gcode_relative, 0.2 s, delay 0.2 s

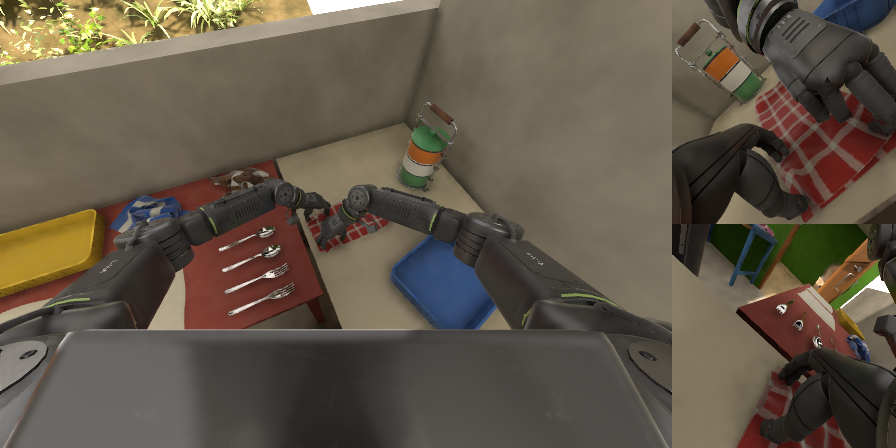R 432 10 813, 0 1 -100, -39 92 1, 50, tips 13 8 104, 20 70 105, 6 71 105, -9 33 55, -17 33 50. L 531 64 813, 1 -1 -100, -41 91 -1, 50, tips 13 -8 104, 20 -71 105, 5 -71 105, -8 -34 55, -18 -33 50. Base. Head 0 60. Camera 119 0 1473, 50 0 -87, 0 -100 0

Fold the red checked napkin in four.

T1 G91 G1 X0.0 Y0.0 Z0.0 A0.0 B0.0 C0.0 S13.9
T1 M100 (thumb) 0.9 12.7 -3.1
T1 M100 (index) -0.1 -7.6 -1.0
T1 M100 (middle) -1.0 -7.4 -1.2
T1 M100 (ring) 0.0 -1.0 -1.0
T1 M100 (little) 0.4 0.0 -1.7
T2 G91 G1 X0.3 Y0.4 Z1.0 A0.0 B0.0 C0.0 S13.0
T2 M100 (thumb) 0.9 -12.6 -3.0
T2 M100 (index) -0.2 6.3 -1.0
T2 M100 (middle) 0.0 5.8 -1.3
T2 M100 (ring) 0.0 0.0 -1.4
T2 M100 (little) -0.6 0.1 -1.5
